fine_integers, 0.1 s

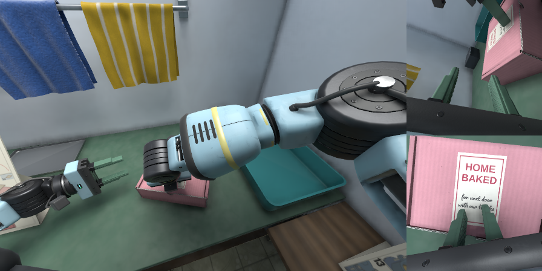R 443 136 868, 34 11 -93, 32 -95 1, 25. L 446 308 911, 63 -77 -10, -17 -1 -99, 50. Base. Head 7 41. Camera 210 10 1282, 75 9 -66, 12 -99 0
44295,13612,86768,-29950,-5021,-5623,2525,44553,30769,91079,-8389,19206,-18227,4992,0,0,0,1202,7200

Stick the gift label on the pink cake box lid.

44294,13618,86467,-29959,-5029,-5575,2533,44605,30804,91014,-8393,19205,-18228,4992,-3,0,0,1188,7200
